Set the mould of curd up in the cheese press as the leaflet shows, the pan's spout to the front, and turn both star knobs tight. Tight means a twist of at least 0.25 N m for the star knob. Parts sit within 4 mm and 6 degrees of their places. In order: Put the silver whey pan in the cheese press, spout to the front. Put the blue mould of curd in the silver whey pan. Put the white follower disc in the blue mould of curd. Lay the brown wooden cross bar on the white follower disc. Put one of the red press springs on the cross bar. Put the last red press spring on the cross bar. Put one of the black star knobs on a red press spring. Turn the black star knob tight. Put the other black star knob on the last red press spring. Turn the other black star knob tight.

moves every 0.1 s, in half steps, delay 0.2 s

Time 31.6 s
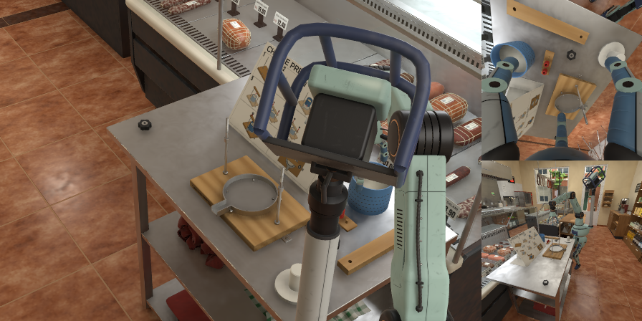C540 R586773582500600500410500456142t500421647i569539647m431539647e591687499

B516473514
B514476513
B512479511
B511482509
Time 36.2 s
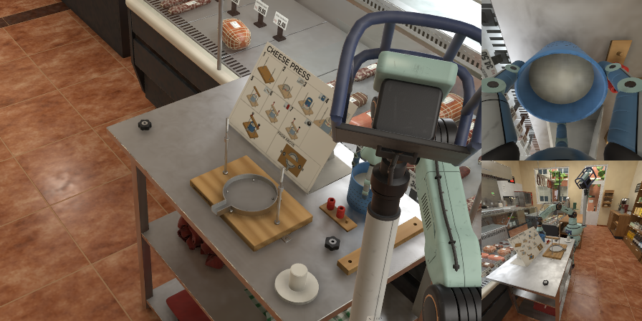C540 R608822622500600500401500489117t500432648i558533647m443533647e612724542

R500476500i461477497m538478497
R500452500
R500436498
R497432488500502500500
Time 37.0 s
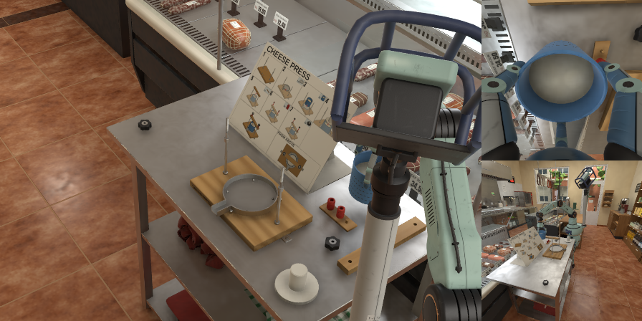C540 R606807616500600501400500492116t500433648i557533647m443532647e612713537

R469466401498516499500
R467468401498516500500
R467468401498516500500
R467468399498516500500
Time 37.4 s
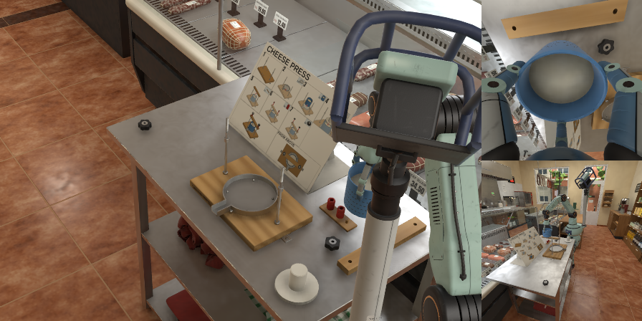C540 R599801595500600500400500504116t500433648i558533647m443532647e609696523

R469468399498516500500
R469468401498516499500
R467468401498516499500
R469470409498516500500
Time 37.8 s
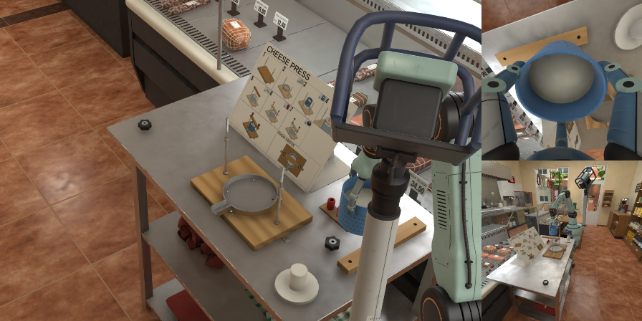C540 R592795573500600500401500517116t500433648i558533647m443532647e608683507

R476474428498512500500
R483480449498508500500
R491488473
hold
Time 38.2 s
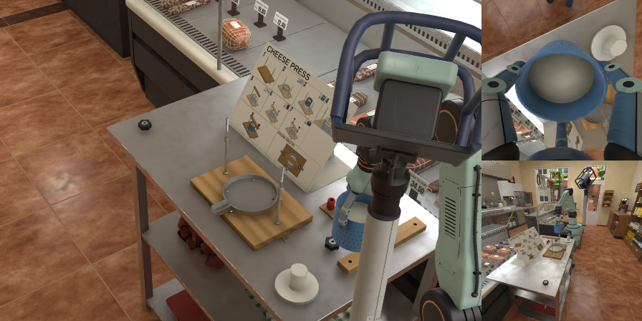C540 R586790556500600500404500527116t500433648i558532647m443532647e608675492

hold
hold
hold
B499502499
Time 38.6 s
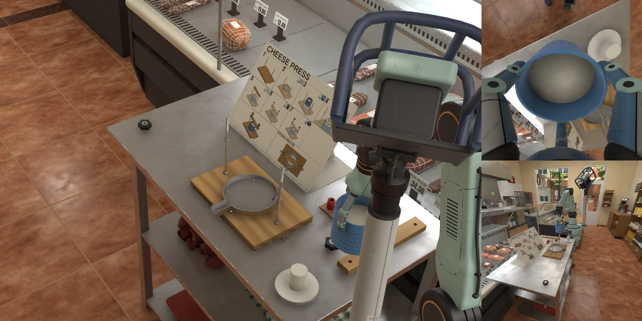C540 R585790554500600499404500528116t500433648i558532647m443532648e609674490

B497505497
B494509495
B492513493
B490517490
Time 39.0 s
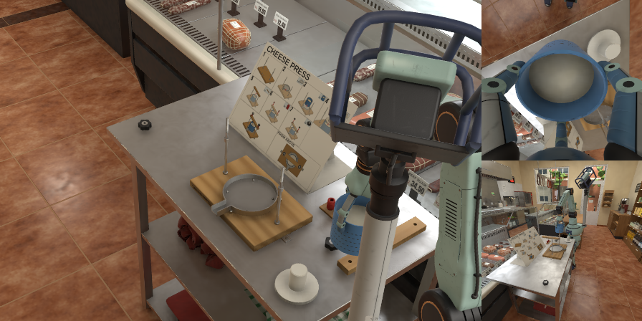C540 R585790553500600499404500528116t500433648i558532647m443532648e608674489

B488520488
B486523487
B484526485
B483528484
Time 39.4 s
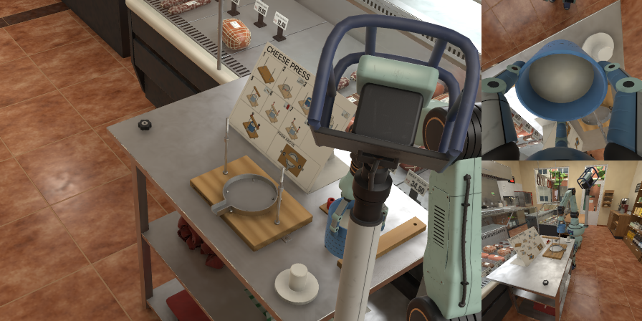C540 R581790549500600499405500531116t500433648i558532647m443532648e602674485

Rt500526500i462475495 B482531482
B480533481
B479535480
B478537479
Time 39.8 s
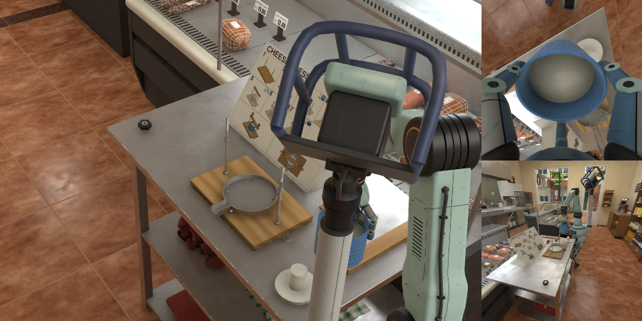C540 R573790541500600499407500536116t500433648i558532647m443532648e592674477

B478538478
B477538478
B477539477
B477539477
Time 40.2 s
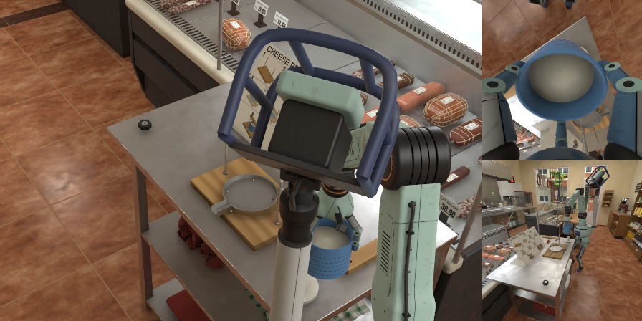C540 R563790533500600499409500542116t500433647i558532647m443531648e578674467

B477539477
B477538478
B478537479
B479536480
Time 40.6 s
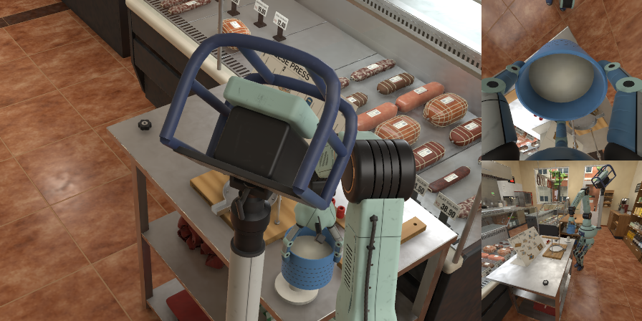C540 R552790524500600499412500548116t500433647i558532647m444531648e563674458

B480534481
B481531482
B482529483
B484526484
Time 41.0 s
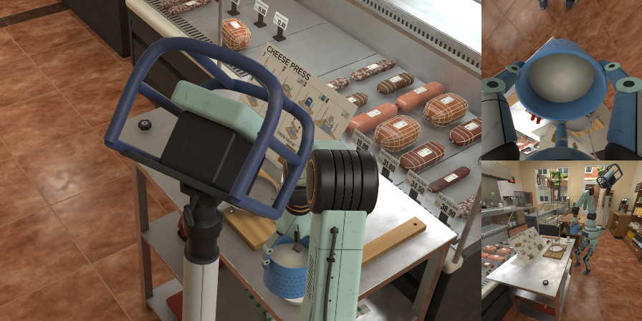C540 R541790518500600499415500553116t500433647i558532647m444531648e548674451

B486524486
B488521488
B490517490
B492514492
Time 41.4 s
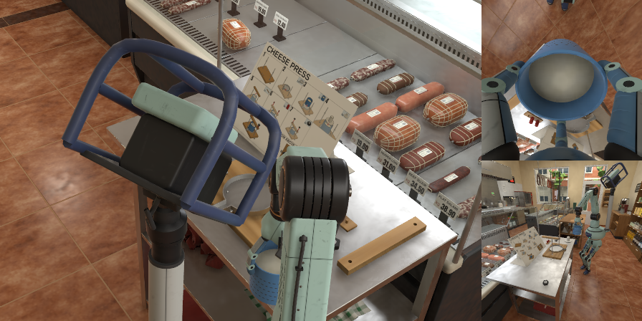C540 R533790513500600499418500557116t500433647i558532647m444531648e536674446

B494510494
B496506496
hold
B500502499
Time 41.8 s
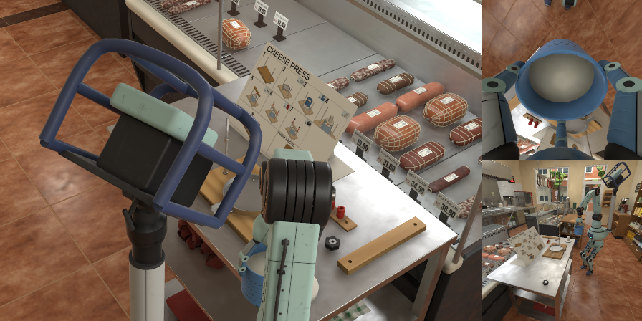C540 R529790511500600499419500559116t500433647i559532647m444531648e530674444

Rt501526501i460476496m538481496 B502504498
B504508495
B506512493
B508515490
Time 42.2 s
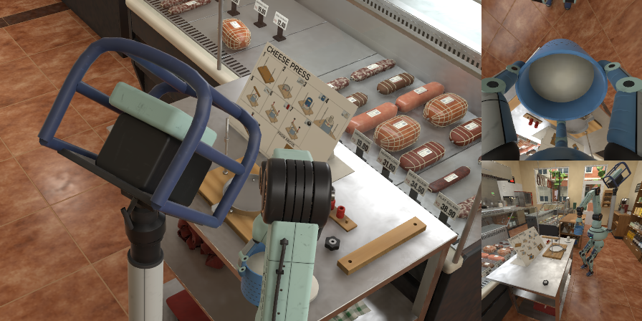C540 R529790512500600500420500560116t500433648i559532647m444531648e529674444

B510518488
B511521487
B512524485
B514526483
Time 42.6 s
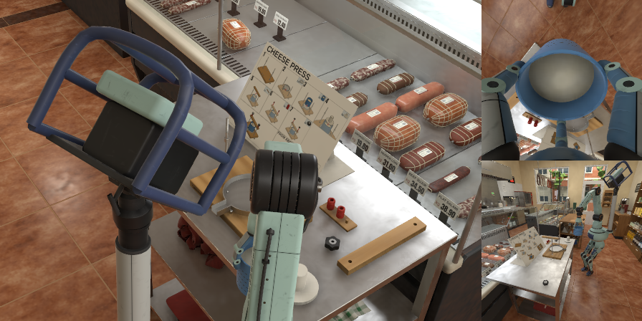C540 R526790517500600500422500562116t500433648i559532647m444531648e525674448

B515528482
B517530480
B518532479
B519535478
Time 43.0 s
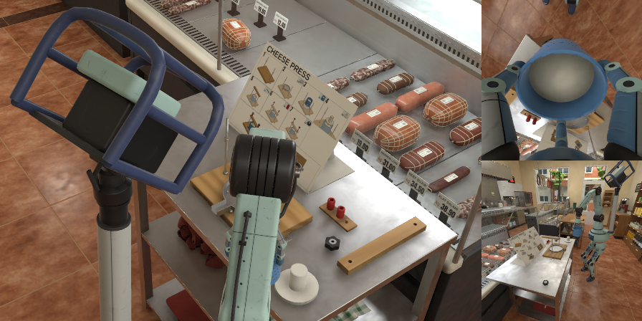C540 R522790526500600500425500566116t500433648i559532647m444531648e517674457

B520536477
B520537476
Rt501526500i459477495m537481496 B521538475
Rt501526501 B521538475
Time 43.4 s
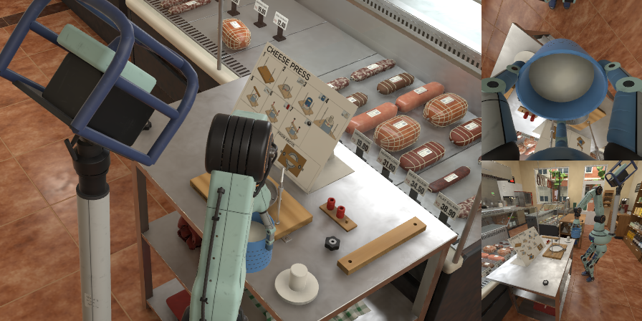C540 R517790538500600500430500571116t500433648i559532647m444531648e507674469

Rt501526501 B521539475
Rt501526501i459476495 B521539475
Rt501526501 B521538475
Rt501526501 B521537476
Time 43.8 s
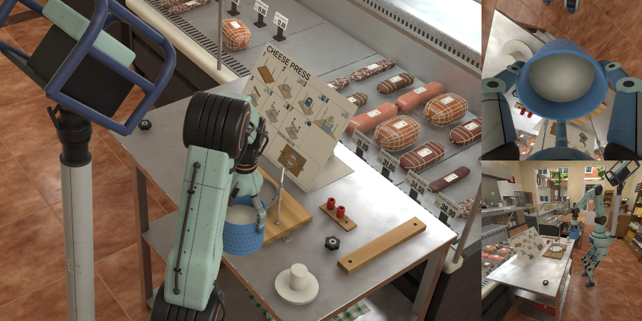C540 R512790552500600500435500576116t500433648i559532647m444531648e498674484

Rt501526500m537482496 B520536477
Rt501526500 B520535477
Rt501526500 B519534478
Rt501526501 B517532479
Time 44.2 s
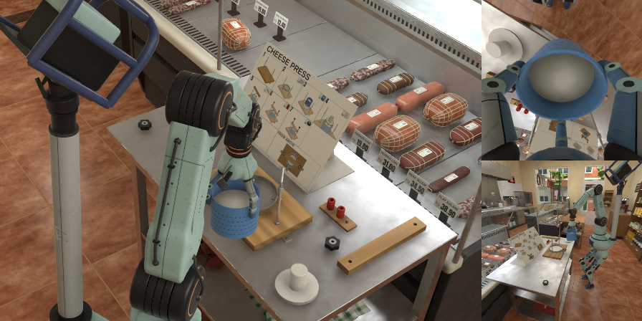C540 R509790564500600500440500580116t500433648i559532647m444531648e489674499

Rt501526501 B516530480
Rt501526501 B515528482
Rt501526501 B514526484
Rt502526501i459477496m536482497 B512522486
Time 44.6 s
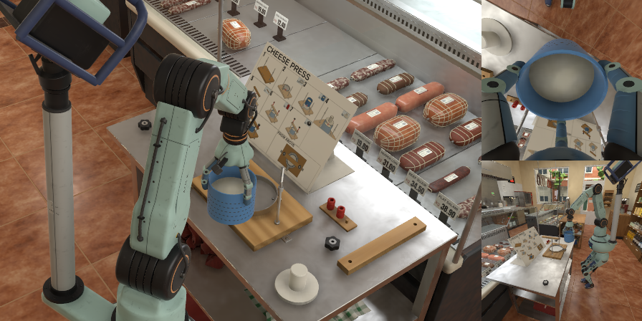C540 R507790577500600500446500584116t500433648i559532647m444531648e483674512

Rt502526501 B511519487
Rt502526501 B509517489
Rt502525501i458476495 B507514491
Rt502525501 B505510493
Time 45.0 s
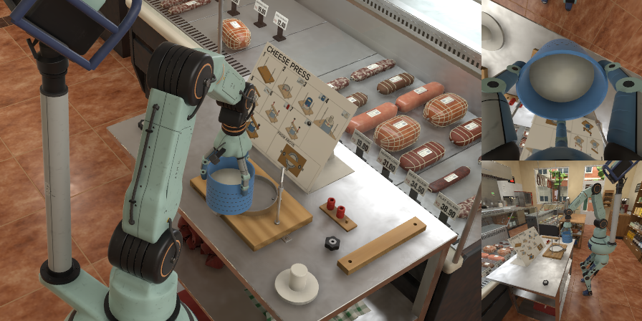C540 R506790585500600500450500587116t500433648i559532647m444531648e479674522

Rt502525501 B503507495
Rt502525501i459476495
Rt502525501
Rt502525501i458476495
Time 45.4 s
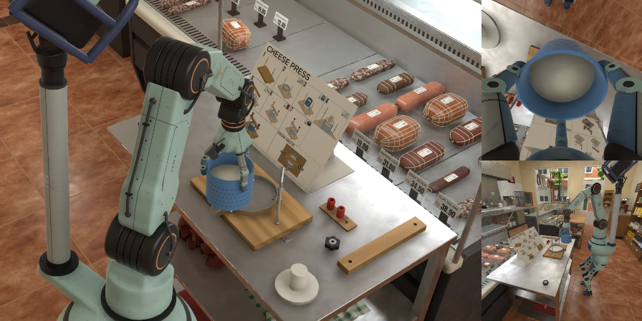C540 R506790588500600500452500588116t500433648i559532647m444531648e478674526

Rt502525501
Rt502525501m536483497
Rt502525501
Rt502525501
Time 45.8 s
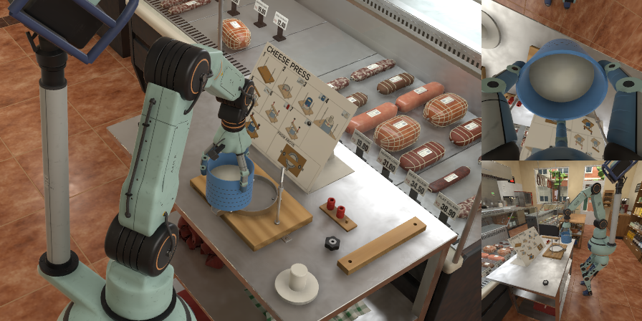C540 R506790588500600500452500587116t500433648i559532647m444531648e477674526

Rt502525501
Rt502525501
Rt502525501
Rt502525501
R507502511500502500500t502525501
R517516529500504500500t502525501i458477495
R530530551500508500500t502525501
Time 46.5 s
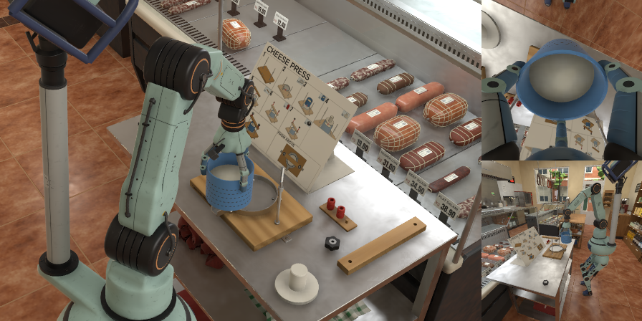C540 R506790588500600500452500588116t500433648i559532647m444531648e477674526

R539542568500510500500t502525501
R543548575500512500500t502525501i458476495
R545548576501512498500t502525501
R540540566501510498500t502525501
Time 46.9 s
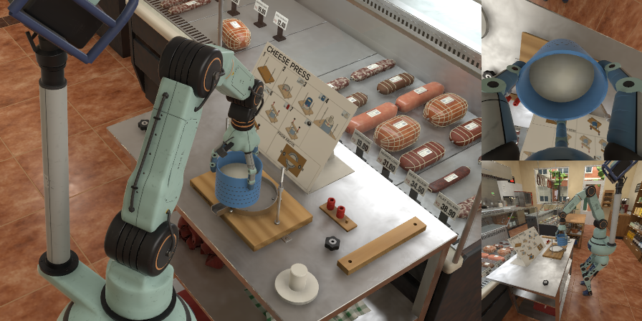C540 R513798600499600499457501590116t500433648i559532647m444531648e483680538

R529528548501508498500t502525501
R517516529t502525501
Rt502525501m535484497
Rt502525501
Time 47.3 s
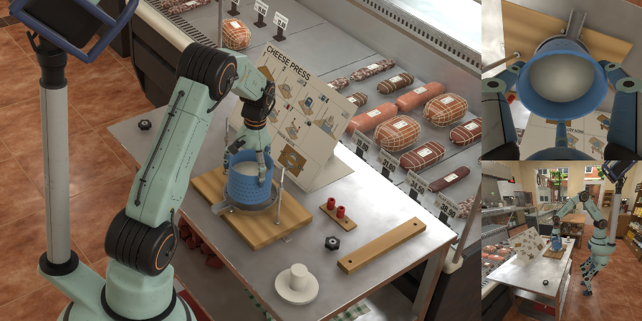C540 R521807613500600499463501593116t500433648i559532647m443531648e490691551

Rt502525501
Rt502525501
R501502498503500499500t502525500
R501514498507500500500t502525500
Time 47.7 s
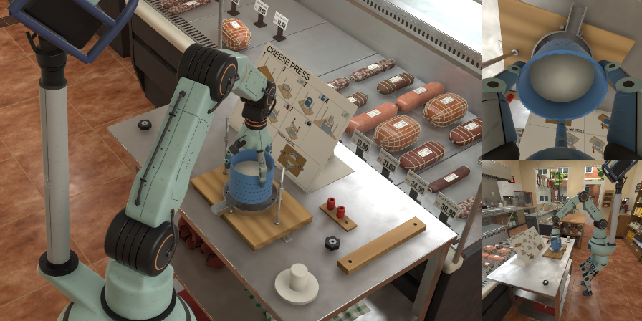C540 R521807614500600499464501593116t500433648i559532647m444531648e491692552

R499518497508502498500t502525501
R498516499505502499500t502525500i458477495
R498514499503500499500t502525500
R500514500t502525500
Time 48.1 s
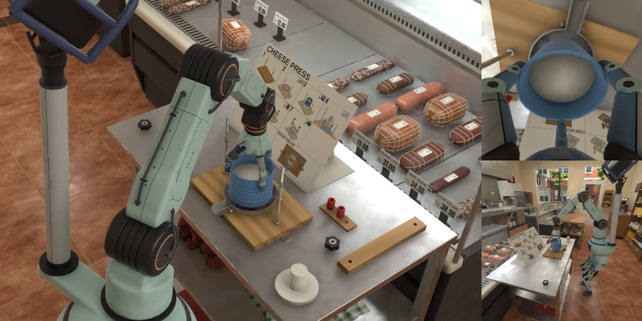C540 R521811613501600504464497593116t500433648i559532647m444531648e491692552

R500508500t502524500
Rt502524500
Rt502524501
Rt502524501i458476495
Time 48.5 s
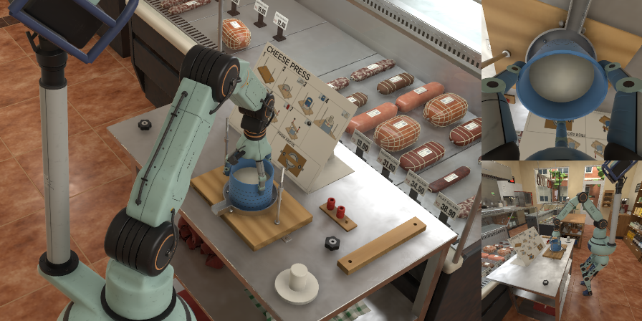C540 R521814614501600504464496593116t500433647i559532647m444531648e492693554

Rt502523501i460477496m533485498
R501500498t501511501i480489501m516493501
Rt500499500i500501500m499500500
Rt500498500i502501500m498501500
Rt500496500i503502500m497502500
Rt500493500i505503500m495503500
Ri505504500m494504500
Rt500497499i502502499m496503499
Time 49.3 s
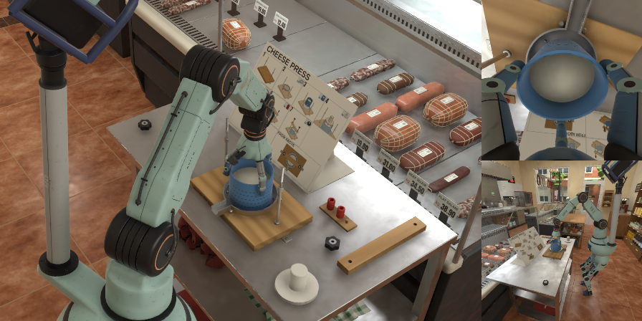C540 R522814613501600504464496593124t500429647i562535647m440533648e492693554

hold
hold
hold
R500478500t500498500i502501500m498502500
R500454500
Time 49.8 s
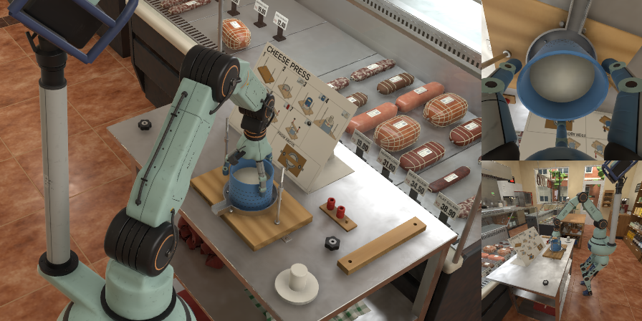C540 R522814613501600504464496593133t500425646i565537646m435537647e492693553

R498442496
R495444485t500507500i494497500m505497500
R489464456t500514500i489494500m510494500
R483484424i489494500m510494500
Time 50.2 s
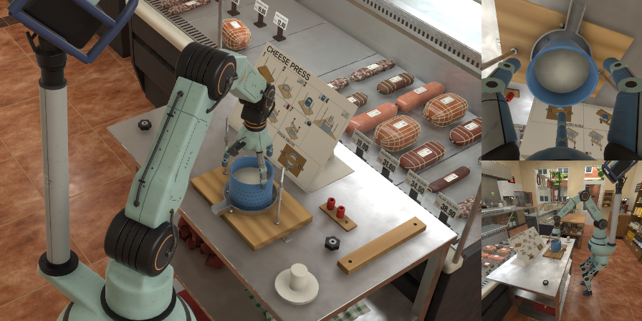C540 R521805613501600505464496593137t500423646i567538646m433539647e490690550

R480496406497502501500i489494500m509494500
R482500403t500503500i489494500m510494500
R491502403497502501500t500503500i489494500m510494500
R500506404497502501500t500505500i489494500m510495500
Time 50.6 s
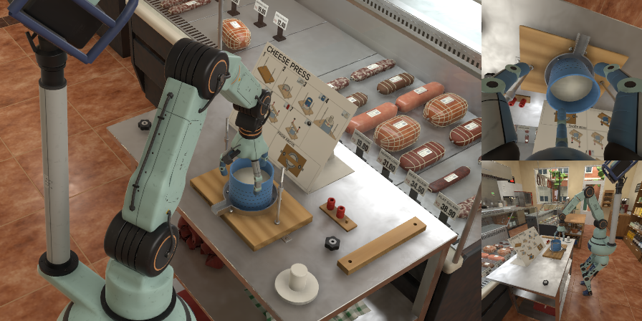C540 R517801596501600504465497594108t500437647i553531646m446531647e486681539

R511510404497504501500t500508500i489494500m510494500
R522512406t500509500i490494500m510494500
R532514407497502501500t500509500i496497500m510494500
R542514411497504501500t500509500i496497500m504498500
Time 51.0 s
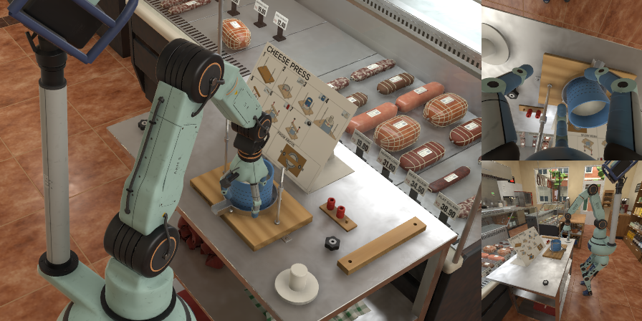C540 R518803575501600504467497594085t500444647i540523646m458524647e483676528

R550516418497504501500t500511500i497498500m504498500
R557518425497502501500t500502500i496498500m504498499
R566518430496502500500t500510498i484491496m517490495
R573516437496504500500t500503499i496498499m504498499
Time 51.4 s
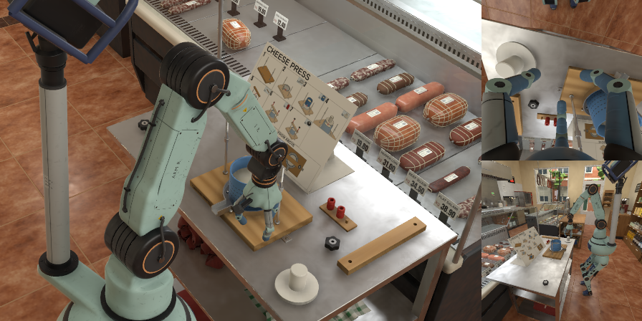C540 R527806556500600503469497595067t500456647i535520646m465520647e486674522

R578516444t500513498i488493497m511493497
R577518450498502499500t500500501i508504502m492505502
R562514463498502499500
R543510475498502499500i509505502
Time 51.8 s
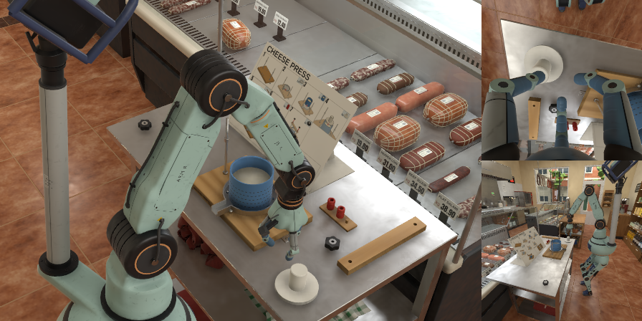C540 R543810542500600501471499596046t500465645i525514644m475514644e495677521

R523504486
R508502495
R502500501498500499500
hold
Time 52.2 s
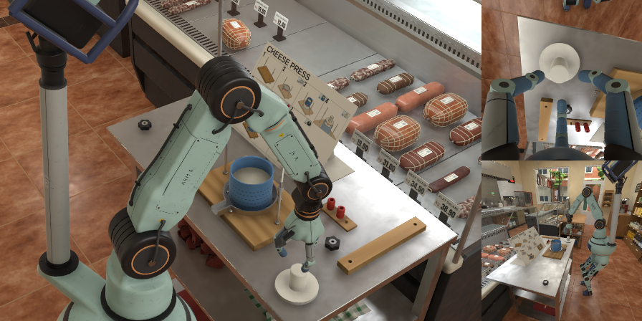C540 R551812537500600501472499596061t500461646i533519647m467519646e502680520

hold
R503520499
R507540497
R505550499
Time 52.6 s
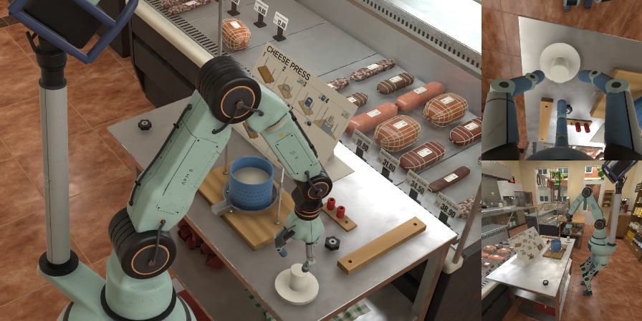C540 R551812537500600500472500596062t500461646i534519647m467520646e502680520

R503550499
R500546500
R500540500
R500524500
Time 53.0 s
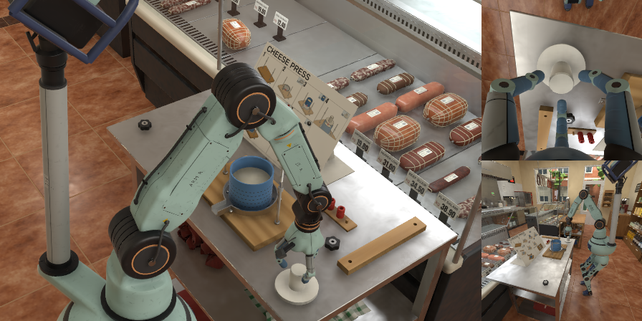C540 R552822537500600500472500596062t500461646i534519647m467520646e509685523

hold
hold
Rt500505500i496498500m504498500
hold
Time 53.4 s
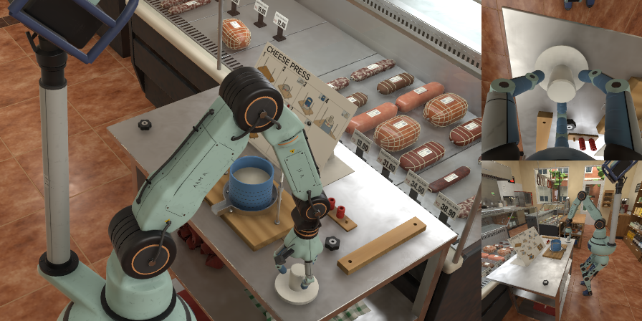C540 R552827537500600500472500596062t500461646i534519647m467520646e513688525

Ri496498500m504498500
Rt500505500i496498500m503498500
Ri496498500m503498500
Rt500505500i496498500m503498500
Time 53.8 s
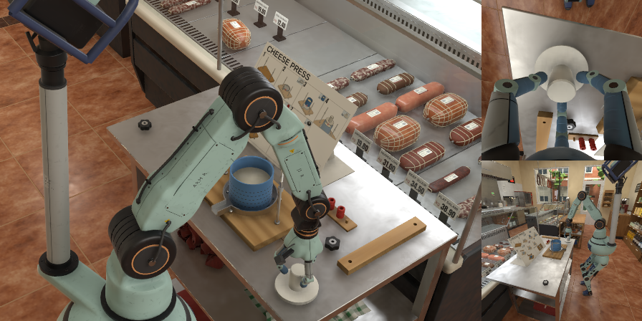C540 R552827537500600500472500596053t500466646i530517646m470518646e513688525

Rt500504500i496498500m503498500
Rt500505500i496498500m503498500
Rt500499500i496498500m503498500
Ri501500500m500500501
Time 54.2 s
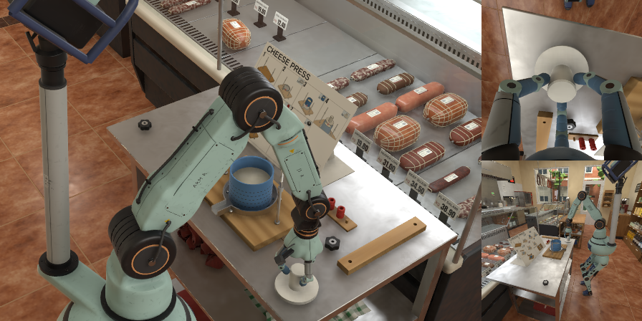C540 R552827537500600500472500596043t500471647i526515647m474515646e513688525

Rt500508497i490494496m508495497
Rt500518493i480488490m518489491
Rt500523490i473484485m525485486
hold
Rt500521491
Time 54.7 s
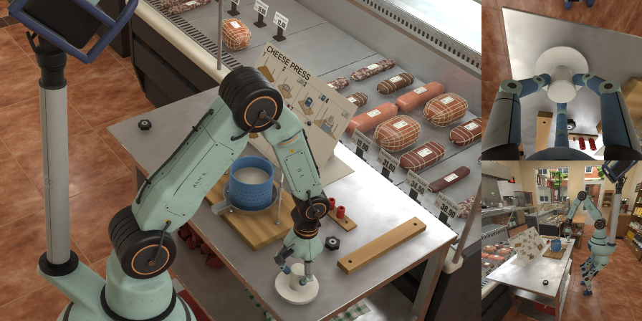C540 R552827537500600500472500596039t500472646i524514646m476514646e513688525

Rm524487487
hold
R500496500
R500478500
R496458502
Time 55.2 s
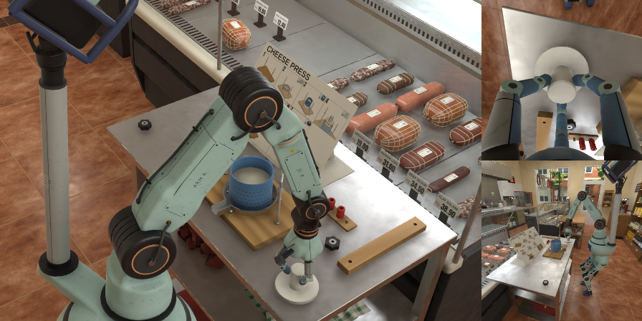C540 R552827537500600500472500596037t500473646i522514646m477513645e513688525

R483444509
R471434517500502500500
R458426526
R450424533500504500500
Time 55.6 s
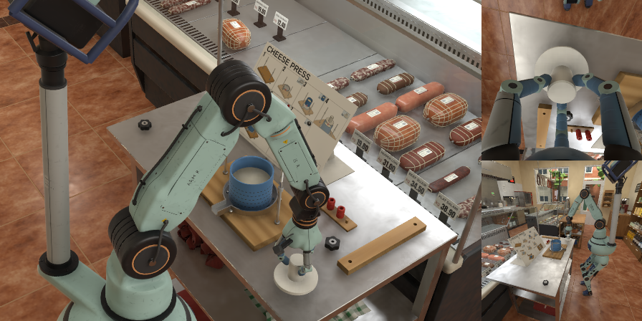C540 R550820538500600500472500596037t500473646i522514646m477513645e507684523

R446422535
R446422535499504502500i476483485m524487487
R447426538499504502500
R448432543
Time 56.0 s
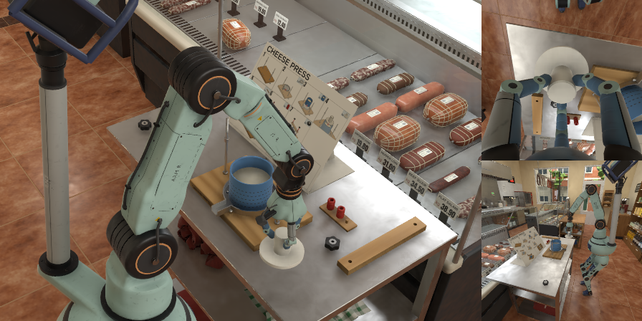C540 R538801545501600500474500597037t500473646i522514646m477513645e490674518

R450442552501504503500
R452454560
R457468572502504501500
R459482583500506500500
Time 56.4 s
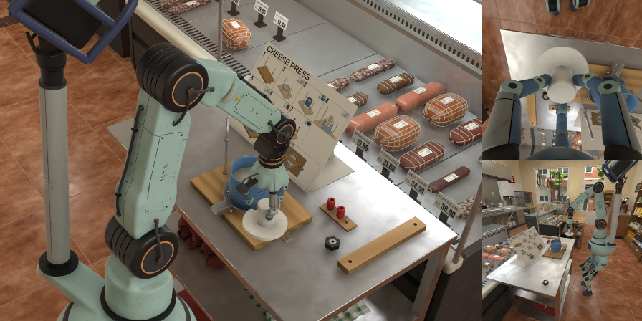C540 R527787555500600500477500597037t500473646i523514646m477513645e476670513

R462492589499506502500
R469502594501506503500
R479508597502506501500
R487512599502504501500
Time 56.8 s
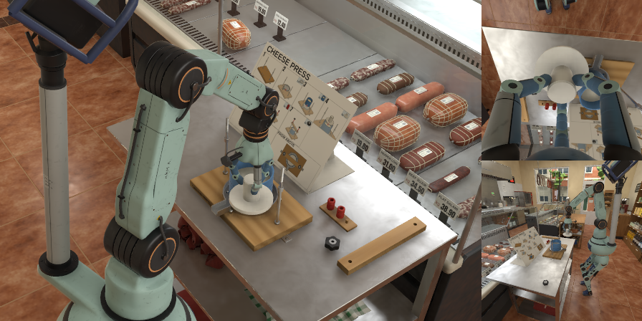C540 R519783573500600499481501598037t500473646i523514646m477513645e476670516

R498516599502504501500
R508520596502506501500
R515522595502506501500
R518524590502506501500
